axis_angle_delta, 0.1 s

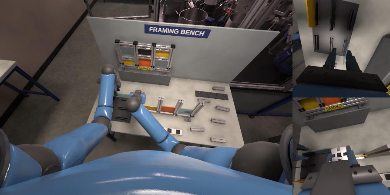R 517 37 231, 70 -11 -70, -15 -99 0, 34. L 579 212 165, 0 0 -100, 99 -16 0, 32. Base. Camera 97 0 909, 50 -1 -86, -1 -100 0

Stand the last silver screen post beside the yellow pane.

right position: -0.1 -0.6 0.0; rotation: 0.01 0.05 -1.00 0.4; gripper: 2.4
left position: 0.0 0.0 0.0
base: 0.0 0.0 0.0
